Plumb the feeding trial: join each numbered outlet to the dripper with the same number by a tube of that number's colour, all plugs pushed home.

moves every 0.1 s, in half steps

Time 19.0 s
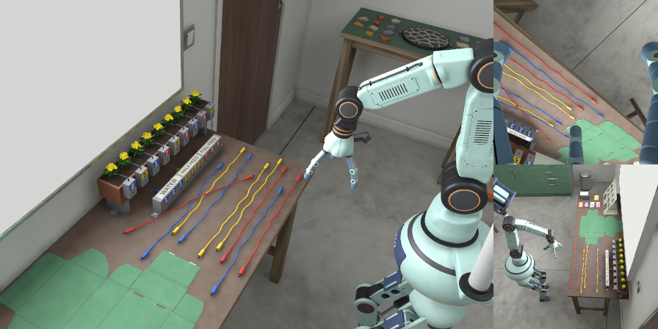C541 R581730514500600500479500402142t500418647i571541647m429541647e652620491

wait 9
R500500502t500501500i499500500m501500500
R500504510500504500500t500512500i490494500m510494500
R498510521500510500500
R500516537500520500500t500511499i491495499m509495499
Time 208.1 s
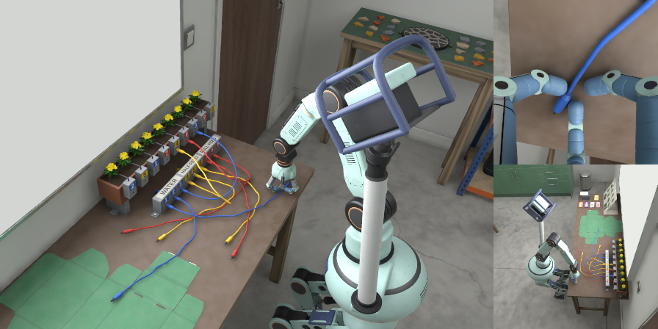C541 R557807572508599511421500561019t500482633i515509633m484509633e578671529

Rt500504500i496497500m505497500
Rt500504500i496497500m505497500
Rt500504500i496497500m505497499
Rt500504500i496498500m501500499
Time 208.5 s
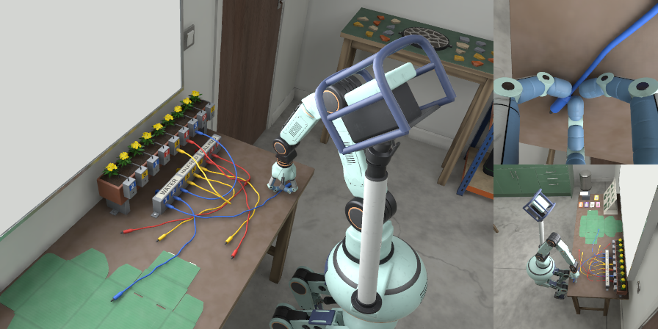C541 R557807572508599511421500561009t500487633i511506632m489506633e578671529

Rt500505499i496498500
Rt500505500i496498500
Rt500505499i496497500
Rt500501499i499499499m500499500
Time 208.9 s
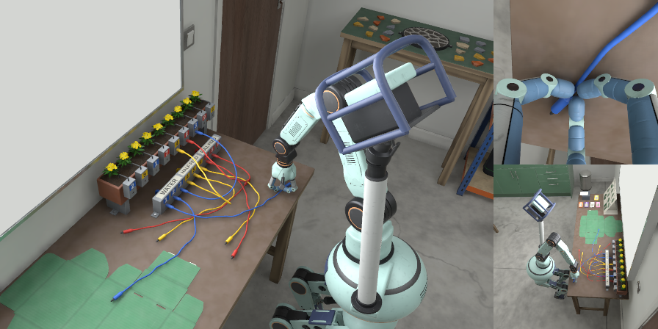C541 R557807572508599511421500561006t500490634i509505634m489507633e578670528

Rt500511491i486492488m513491490
Rt500520482i475485473m524485476
Rt500523479i473484468m525484472
Rt500520483i476486475m518488482
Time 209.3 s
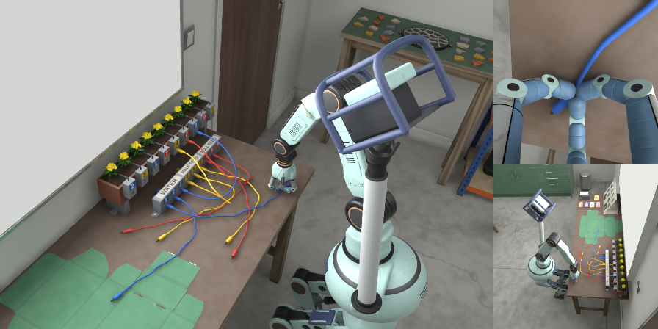C541 R557808572508599511421500561000t500491633i507505632m495505629e578671529

R500498500t500516487i480488481m514490487
R500494500t500513490i484490486m510492491
R500484500t500504497i495496496m501497500
R500474500t500509493i489493491m506494495
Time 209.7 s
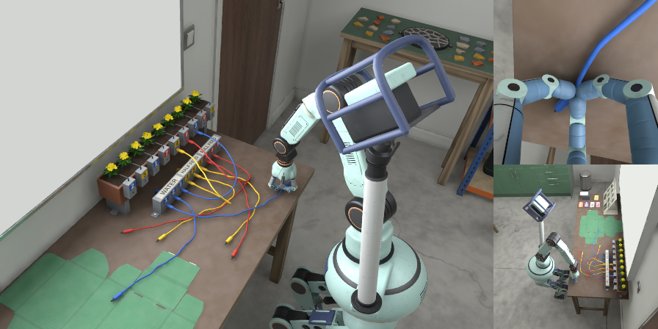C541 R557806572508599511421500561001t500491633i507505632m496505630e579670528

R500470500t500514490i483490486m512491490
R500470500
R500482500m512492489
R500494500t500514489i483489485
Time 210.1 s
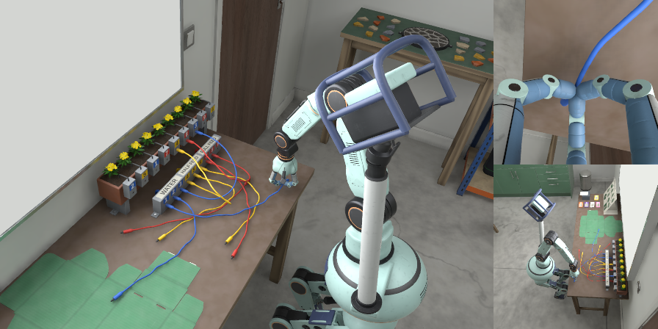C541 R557800572508599511421500561000t500491634i507505633m496504631e582667524

Rm513491488
Rt500515488i482489484m514491487
R500498498t500516487i481488482m514490486
R495490495502496498500i480488482m515490485
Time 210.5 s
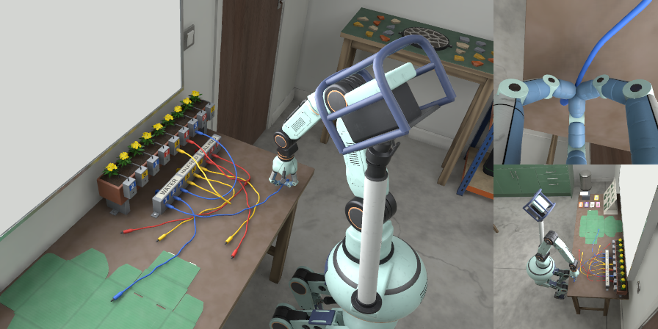C541 R557800572508599511421500561000t500491634i507505633m496504631e582667524

R487478489502492498500t500517486i480488481m516490484
R475460481502482500500i479487480m516489484
R463446471503472497500t500518485i479487479m517489483
R447436465507460496500i478487478m517489482
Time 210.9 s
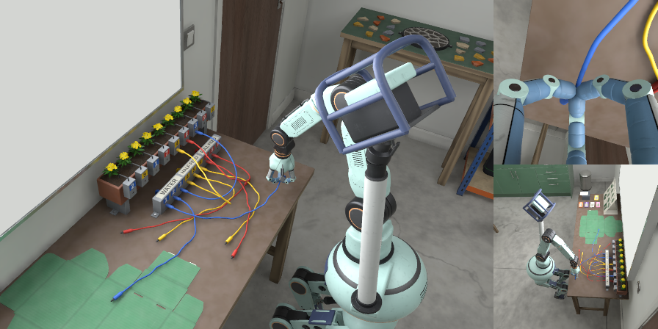C541 R552792568508599514413500550000t500491634i507505633m496504631e586664517

R436434461509452496500t500520483i476486476m519488479
R428438461509448496500t500521481i475485473m521487477
R422444462508446498500t500523479i473483469m523485473
R414452464508444500500t500525476i471482464m525484468
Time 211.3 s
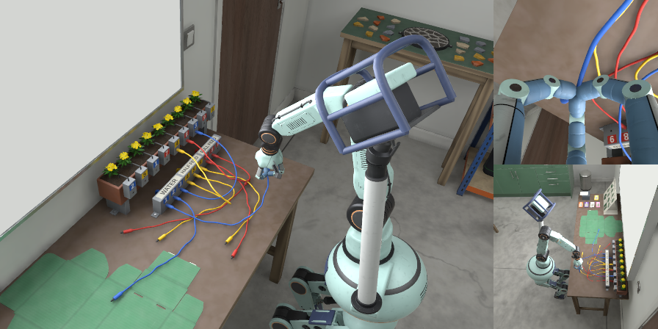C541 R536778560504597523401500514000t500492634i507505633m496504631e591661510

R410458465510442500500t500526474i470482461m526483465
R409468467510444500500
R405474470509446502500
R402480473507444505500
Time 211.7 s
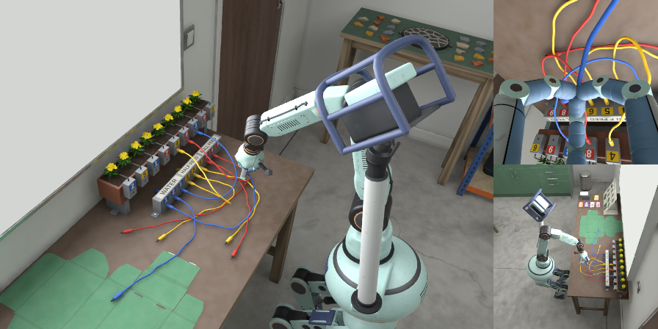C541 R515770552492595530404501471000t500492634i507505633m496504631e589662509

R403484477508444507500
R401492479508444507500
R398496482508444508500
R397504486508446508500
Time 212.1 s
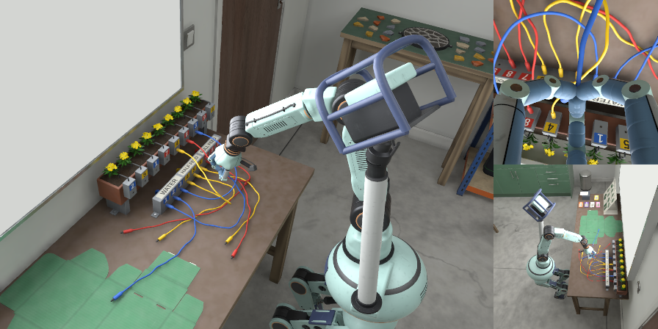C541 R493768547475593529425501434000t500492634i507505633m496504631e581665510

R397510490506450509500
R395518497504460507500
R395524505503472505500
R402532510501482504500
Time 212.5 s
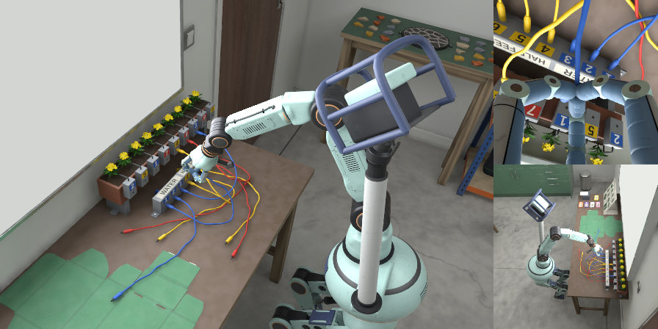C541 R470771546464590523448501414000t500493634i507505633m496504631e567672514

R413534513501492504500
R434530515500498502500
R454524514
R472516512
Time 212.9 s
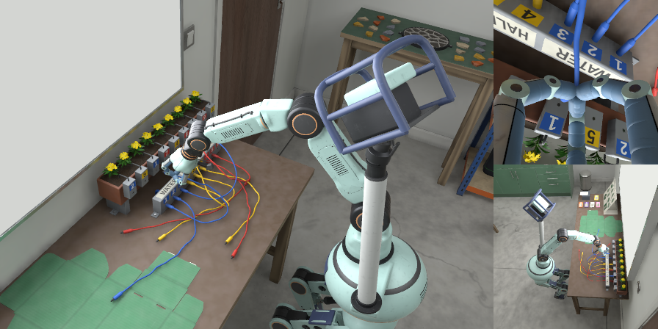C541 R454777548462590522452501412000t500493634i507505633m496504631e554682517

R485510507
hold
R500502502500500502500
hold
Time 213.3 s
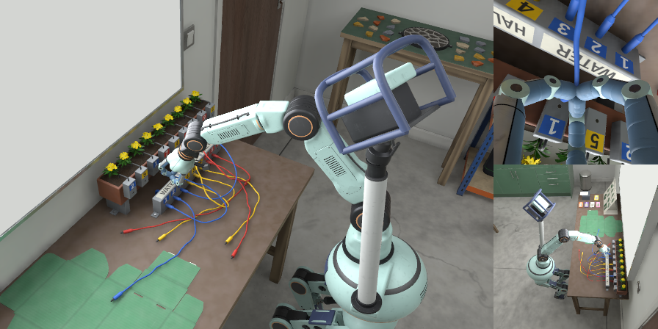C541 R452779549461590522452501412000t500493634i507505633m496504631e553684517

R500500500
hold
hold
R500498502503498505500
R500498502507494513500
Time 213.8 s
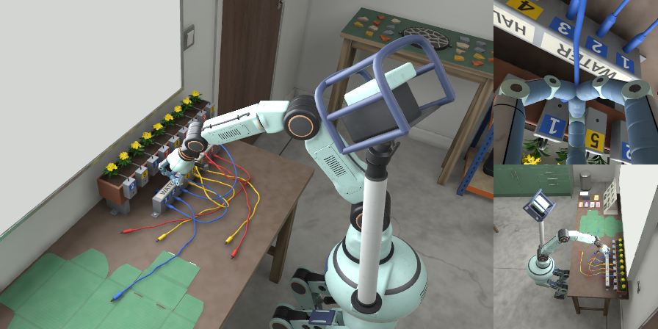C541 R452779549460589522452500412000t500493634i507505633m496504631e553683517

R502498502507494515500
R502498502505494513500
R500498502504496509500
hold
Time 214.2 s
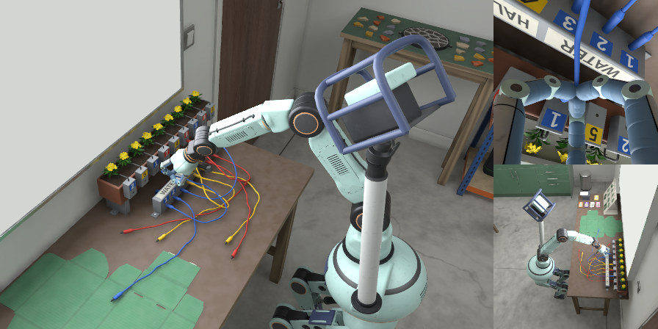C541 R452778550450583524456500410000t500493634i506505633m496504631e556680517

hold
hold
R498500500
R496500501
R494502501
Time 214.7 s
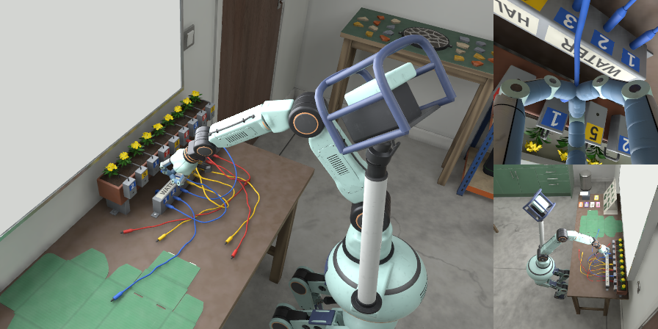C541 R452778550450583524456500410000t500493634i506505633m496504631e556681517

R492502502
R492502502
R492502502
R492502502
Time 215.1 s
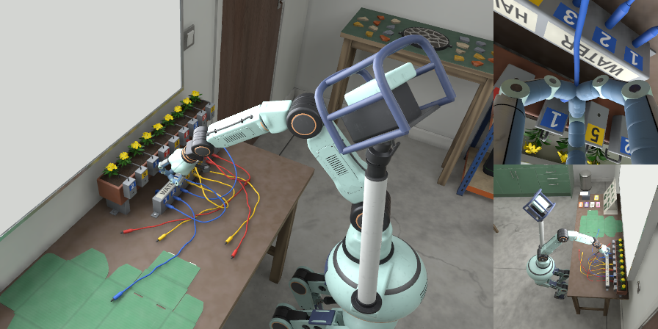C541 R450779550450583524456500410000t500493634i506505633m496504631e554682517

R492502502
R490500502
R490498502
R490500502
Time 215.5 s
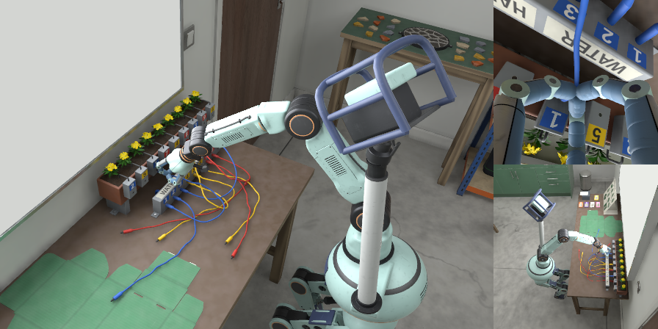C541 R449779551450583525456500410000t500493634i507505633m496504631e553683517

R490502502
hold
R492500502i470481461
hold
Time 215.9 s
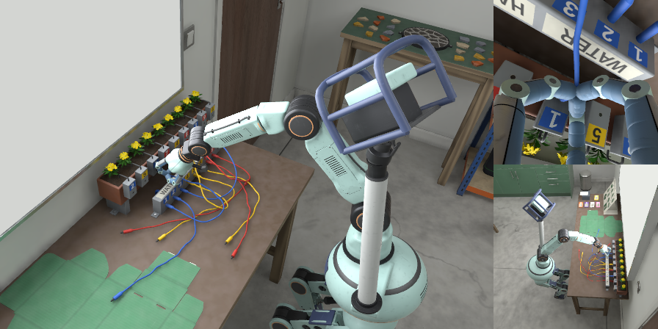C541 R448779551450583525456500410000t500493633i507505633m496504631e553684517

R491500504
hold
hold
R487500505
R483502508
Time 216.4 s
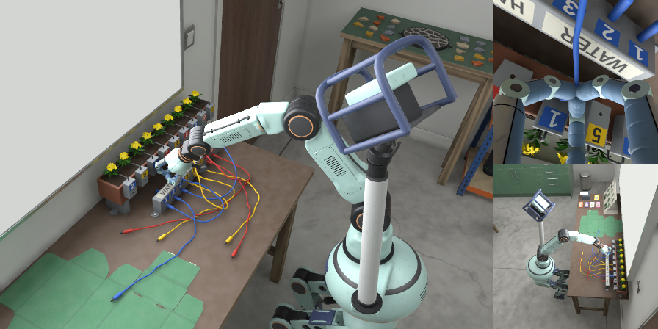C541 R447779551451583525456500410000t500493633i506505633m496504631e552684517

R480502511m527483465
R480500511
hold
R483500506
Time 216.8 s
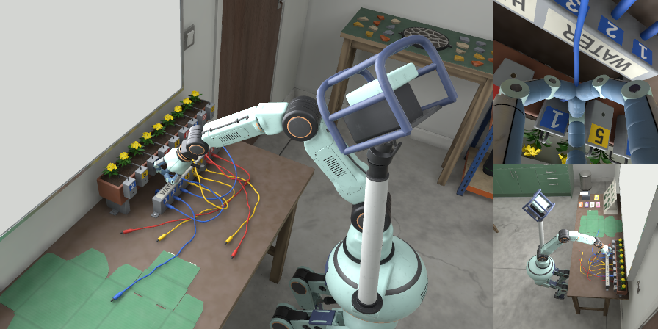C541 R447779551451584525456500410000t500492634i507505633m495504631e551685518

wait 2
R492500502500500500500t500523477i472483466m524485469
R502500498t500510489i485490484m512492486
R503500497t500493498i504501497m493502498
R503500497t500487499i512506500m486507501
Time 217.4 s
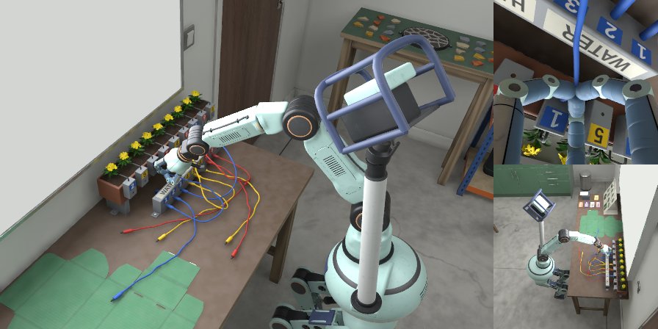C541 R447779551451584525456500410000t500490633i507505632m495503630e552684518

R506498499t500486500i513507501m484509502
R507492496t500491501i510506502m489506503
R517486492500498498500t500497500i504502501m496502501
R528478486500494498500
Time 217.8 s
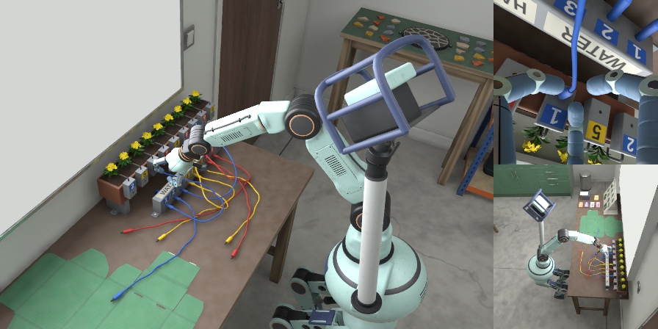C541 R449777550451584524456500410027t500478633i519511632m481511632e554682517

R544466476497486497500t500501500
R560460466496476493500
R576460454497460488500
R586466444497448484500
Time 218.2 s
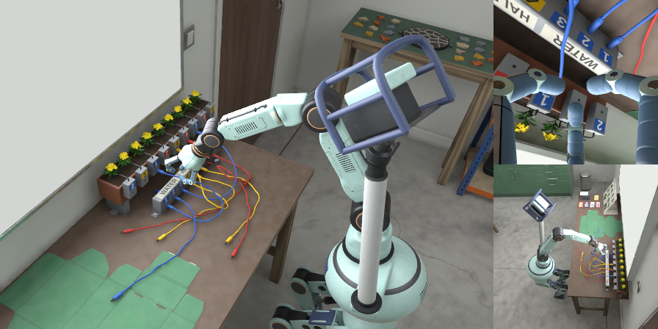C541 R462769543452586514474501404027t500479633i519511633m481511632e566673515

R589476439496444482500
R590486437498440482500
R592496434500438482500
R590504435502438481500
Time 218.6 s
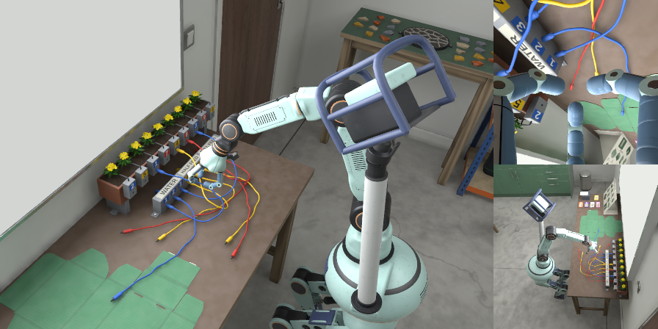C541 R482766529461592495517502401027t500479633i519511633m481511632e579665511

R588516433504438481500
R584526434504438483500
R578540436507440484500
R574552436509440484500
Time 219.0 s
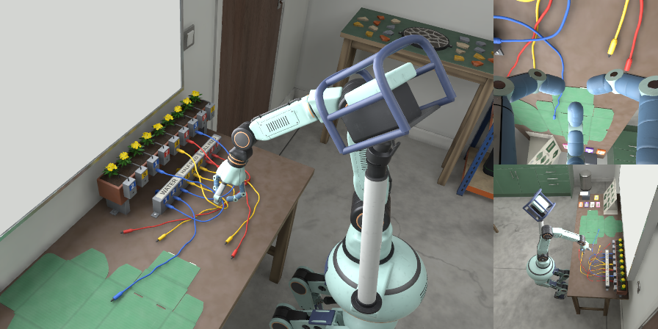C541 R500771514477596485559501419027t500479633i519511633m481511632e586663509

R564566439511442485500
R555580445510448488500
R541588454508458490500
R529588463507470494500
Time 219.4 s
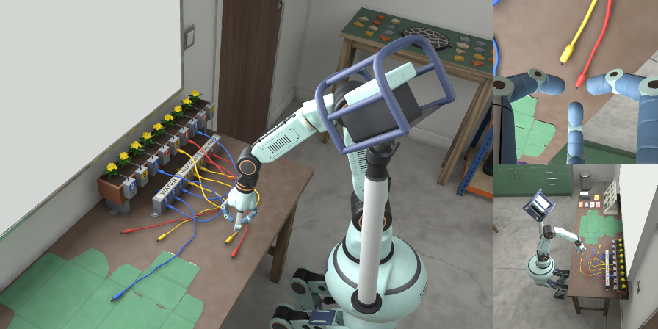C541 R513788502492599487585500448027t500479633i519511633m481511632e580664508

R519576473503484497500
R509560484500492500500
R502538491500498500500
R501524496
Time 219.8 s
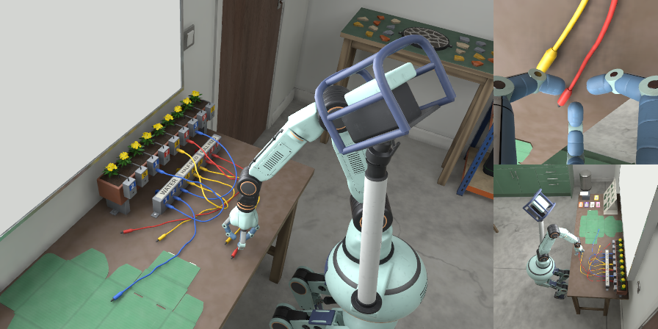C541 R516802498494599488589500455027t500479633i519511633m481511632e571669507

R502510498
hold
hold
hold
hold
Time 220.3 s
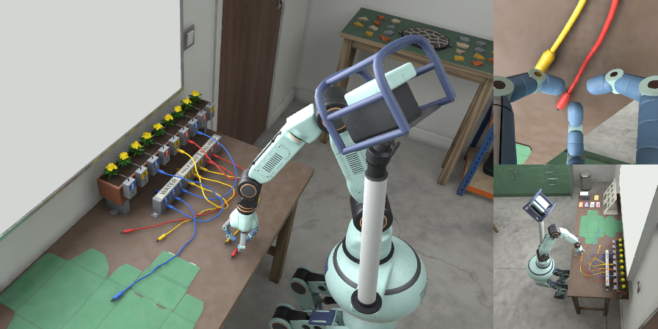C541 R516803498494599488589500455027t500479633i519511633m481511632e570669507

R499502496
R500502492
R500504490
R499504488
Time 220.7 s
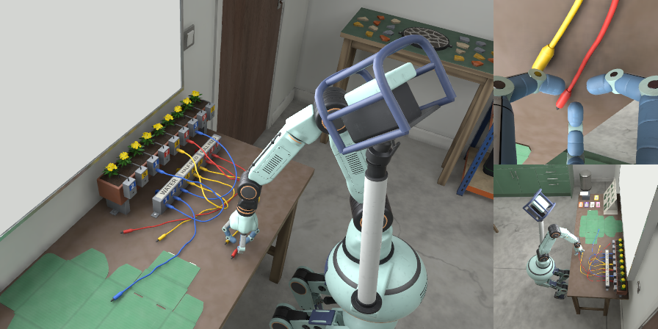C541 R516803496494599488589500454027t500479633i519511633m481511632e570669507

R499504488
R500502490
R500504490
R500506490
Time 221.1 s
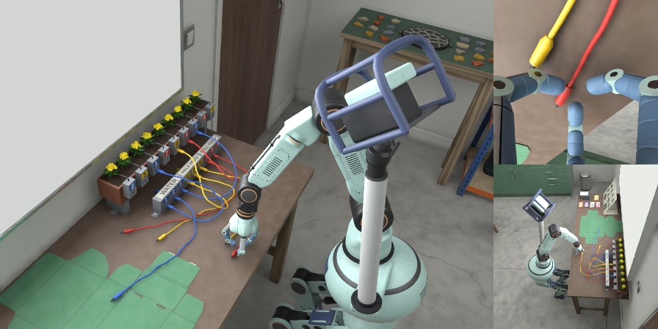C541 R516804494494599488589500455027t500479633i519511633m481511632e569670506

R501508494
R502510498
R500510500
R500510500
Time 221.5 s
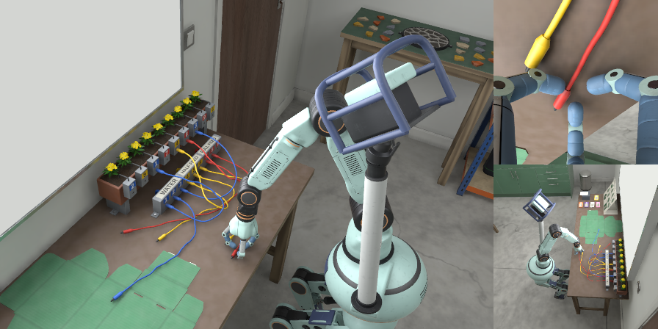C541 R516806493494599488589500455027t500479633i519511633m481511632e567671506

R500510500
R500508500
R500500500
hold
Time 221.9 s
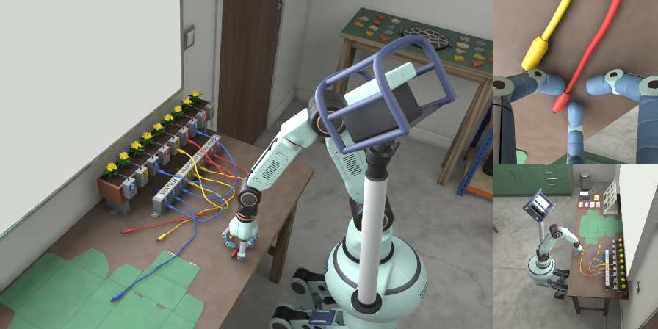C541 R516807493494599488589500455026t500479633i518511632m481511632e566671506

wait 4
Rt500501500i499500500m501500500
R498500500t500505500i496498500m504498500
hold
Rt500504500i496498500m504498500
Rt500504500i496497500m504498500
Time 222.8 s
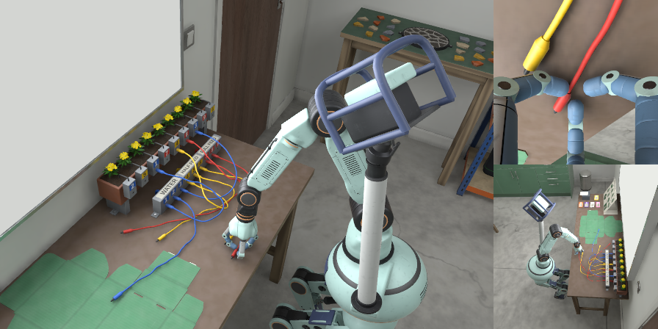C541 R516807493494599488589500455018t500483633i515509632m485509632e566671506

Rt500504500i496498500m504498500
Rt500504500i496497500m504498500
Rt500504500i496498500m504497500
Rt500499500i496498500m504497500
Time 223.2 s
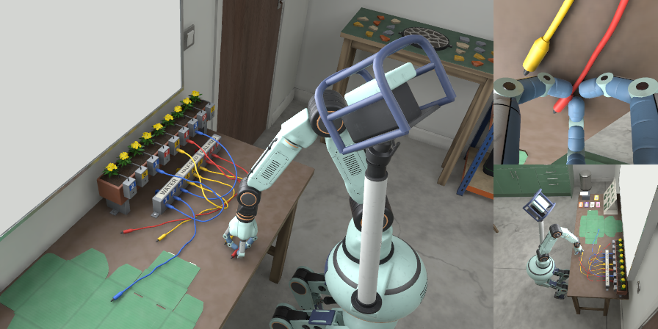C541 R516807493494599488589500455010t500487633i511506633m488508633e566671506

Ri496498500m500499499
Ri496497500
Ri496497500
Ri496497500m499500500
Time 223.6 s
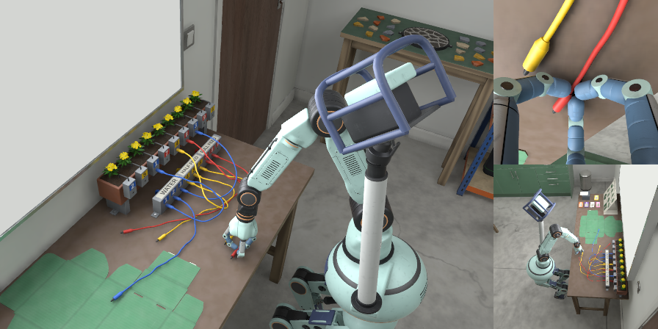C541 R516807493494599488589500455007t500486633i506503633m489507632e566671506

Ri495498500
Ri495497499
Rt500507496i492496493m507495495
Rt500517488i481489479m520488483
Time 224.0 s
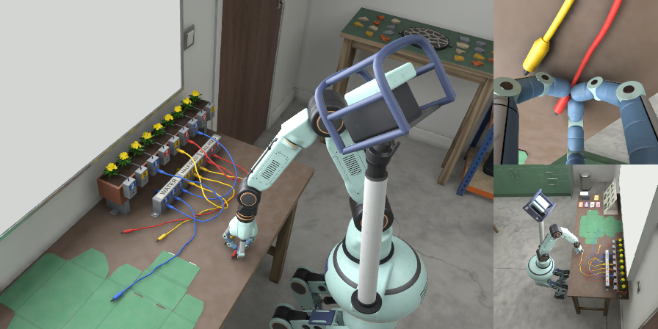C541 R516807493494599488589500455004t500486633i503502633m489506632e566671506

Rt500525479i474485464m528484469
Ri473484463
Rt500521483i475485469m523486475
Ri475485470
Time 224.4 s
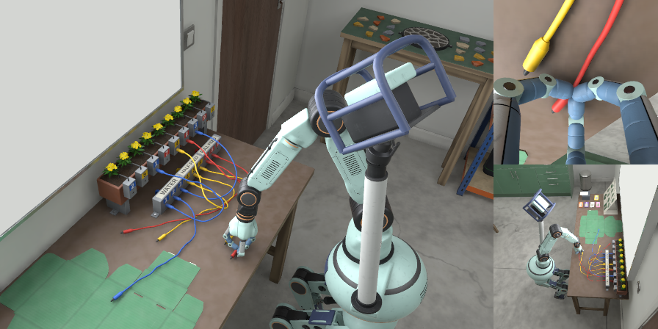C541 R516807493494599488589500455000t500489632i503502632m493505631e566671506

Rt500521483i474484469m523486474
R500502500t500522482i474484468m524485473
Ri473484467m524485472
Rt500522481i473483466m525485471
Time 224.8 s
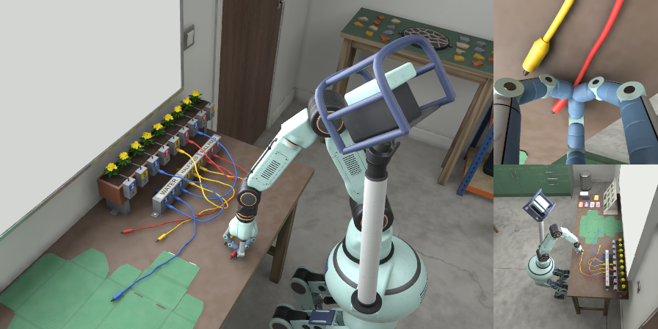C541 R516807493494599488589500455000t500489632i503503633m493505632e566671506

Rt500523480i472483465m525484470
Ri472483464m526484469
Rt500524479i472482463m526484468
Ri471482462m526484467
Rt500524478i471482461m527484466
Ri470482460m527483465
R500498500t500525477
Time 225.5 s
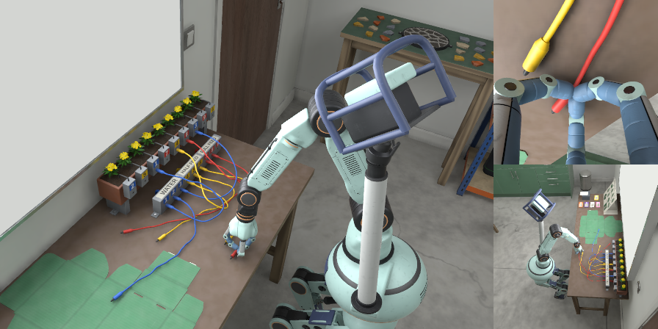C541 R516807493494599488589500455000t500489632i503503633m493505632e566671506

R500496500
R500488500i470481459m527483464
R500478500m528483464
R500470500
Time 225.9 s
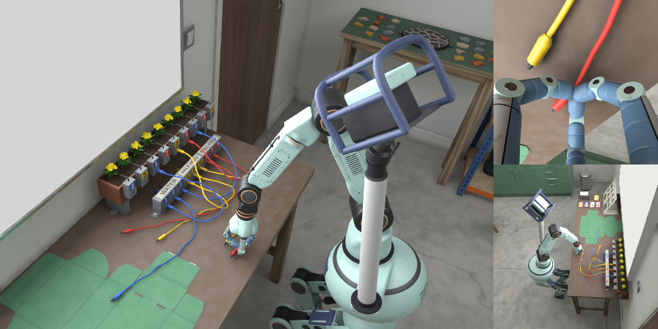C541 R516804493494599488589500455000t500490632i503503633m493505632e568670506

R500468500
R500476500
R500490500
hold
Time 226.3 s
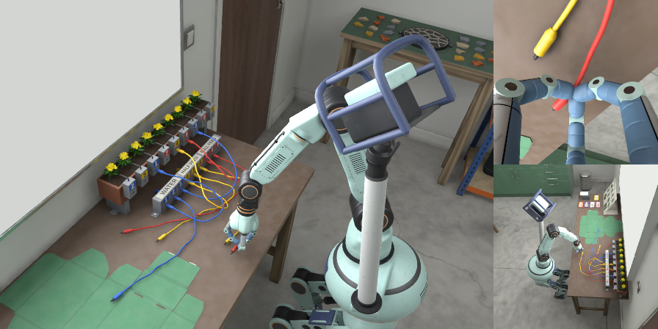C541 R516800493494599488589500455000t500490632i503503633m493505632e572668506

hold
R500498502
R500488508500502500500
R497474515500508500500
R494454530498520500500
